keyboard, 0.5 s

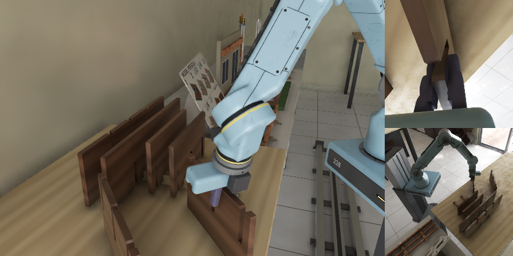R 58 373 537, -11 97 23, 90 0 43, 11. Base. Camera 482, 0 39 92, 100 0 0

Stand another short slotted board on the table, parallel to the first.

> f1 z14
